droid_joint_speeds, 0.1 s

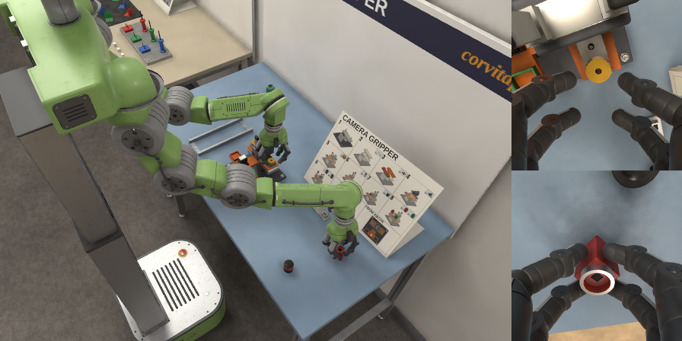R joints 32 17 34 36 140 102 129, 504 -505 39, -3 -14 -99, 98 -22 0, 12, tips 18 -15 147, 18 13 147, -18 14 147, -18 -15 147. L joints -38 21 35 46 134 128 -29, 499 -127 135, 0 0 -100, 93 -36 0, 34, tips 19 25 147, 18 -25 147, -18 -22 146, -18 23 146. Torso joints 841. Base. Camera -48 -881 1174, 34 54 -77, 84 -55 -1

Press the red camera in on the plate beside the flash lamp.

[0.00, 0.00, 0.00, 0.00, 0.00, 0.00, 0.00, 0.99, -0.001, 0.026, 0.001, 0.000, -0.020, 0.001, 0.000, -0.023, 0.001, 0.000, 0.031, 0.001, 0.00, 0.00, 0.00, 0.00, 0.00, 0.00, 0.00, 0.73, 0.000, 0.000, 0.000, 0.000, 0.000, 0.000, 0.000, 0.000, 0.000, 0.000, 0.000, 0.000, 0.000, 0.000, 0.000, 0.00]
